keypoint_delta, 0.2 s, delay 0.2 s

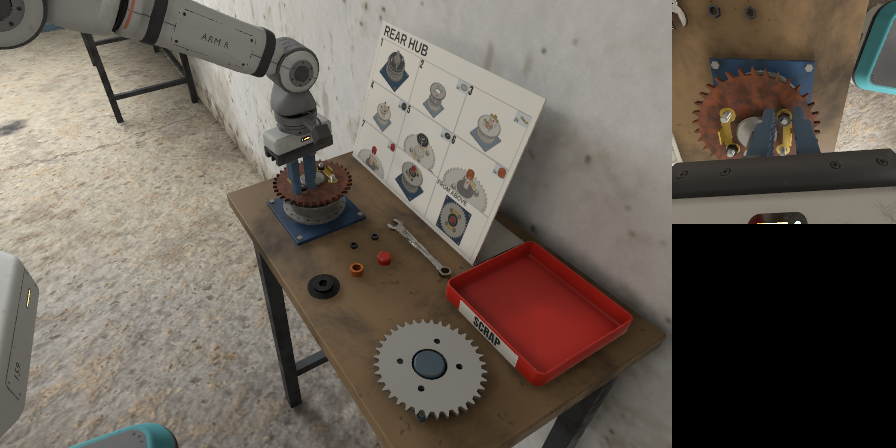R -82 508 711, 0 100 0, -81 0 -59, 19. Base. Camera 605, -3 65 76, 100 4 0

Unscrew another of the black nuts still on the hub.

R499499499497501479500501521 B500500500
